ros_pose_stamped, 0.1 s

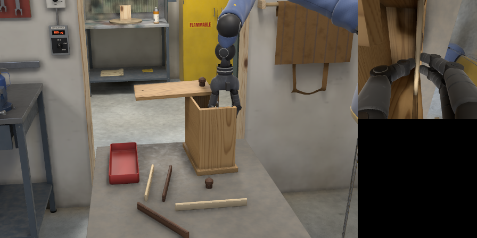R 628 -203 183, -1 1 -100, -97 -25 1, 5, tips 0 -14 176, 15 13 178, -15 13 178. Base. Camera 668 1509 797, 8 -94 -34, -100 -8 -1
pose: {position: {x: 0.6283, y: -0.2031, z: 0.1828}, orientation: {x: -0.791, y: 0.612, z: 0.008, w: 0.001}}
gripper: {position: 0.0046}
thumb: {thumb_x: 0.0000, thumb_y: -0.0141, thumb_z: 0.1764}
index: {index_x: 0.0152, index_y: 0.0129, index_z: 0.1777}
middle: {middle_x: -0.0152, middle_y: 0.0131, middle_z: 0.1782}
base: {forward: 0.0000, left: 0.0000, turn_left: 0.000}

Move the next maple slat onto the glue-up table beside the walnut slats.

pose: {position: {x: 0.6280, y: -0.2027, z: 0.2134}, orientation: {x: -0.791, y: 0.612, z: 0.008, w: 0.001}}
gripper: {position: 0.0000}
thumb: {thumb_x: 0.0000, thumb_y: 0.0018, thumb_z: 0.1692}
index: {index_x: 0.0152, index_y: 0.0019, index_z: 0.1738}
middle: {middle_x: -0.0152, middle_y: 0.0012, middle_z: 0.1734}
base: {forward: 0.0000, left: 0.0001, turn_left: 0.000}
